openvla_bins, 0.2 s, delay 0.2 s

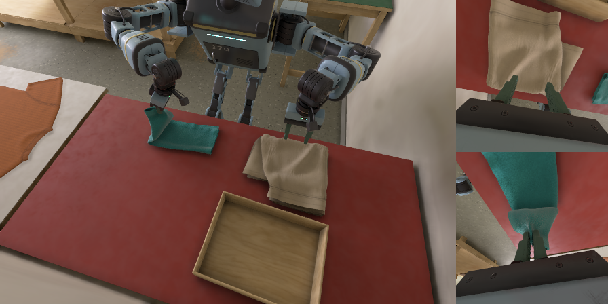R -261 -166 914, -34 41 85, -27 82 -50, 8. L 233 -49 804, -2 64 77, -96 -23 16, 57. Base. Camera 833, 0 -53 -85

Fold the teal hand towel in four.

128 128 128 128 128 128 11 128 128 128 128 128 128 131 128 147 128
